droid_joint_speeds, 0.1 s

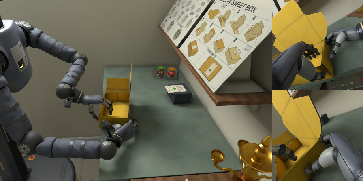R joints 23 18 4 68 93 -73 -14, 585 -183 41, -14 93 -35, 96 21 16, 92, tips 19 -7 125, 20 95 127, 4 106 125, -13 107 121, -28 104 102. L joints 63 -4 -96 95 2 -97 104, 499 -152 65, 42 -10 -90, -91 -10 -41, 54, tips 15 -12 124, 22 -81 126, 4 -80 126, -12 -81 122, -28 -83 110. Torso joints 723. Base. Camera 534 -965 717, 12 84 -53, 99 -12 4

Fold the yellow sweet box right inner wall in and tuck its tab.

[0.01, -0.01, -0.01, -0.02, 0.00, 0.01, -0.02, 0.00, -0.010, -0.011, -0.002, -0.001, 0.016, -0.005, 0.000, 0.000, 0.000, 0.000, 0.000, 0.000, 0.000, 0.000, 0.000, -0.16, 0.45, -0.09, 0.37, -0.80, 0.90, -0.47, 0.46, 0.000, 0.000, 0.000, 0.000, 0.000, 0.000, 0.000, 0.000, 0.000, 0.000, 0.000, 0.000, 0.000, 0.000, 0.000, 0.005, 0.000, 0.000, 0.00]
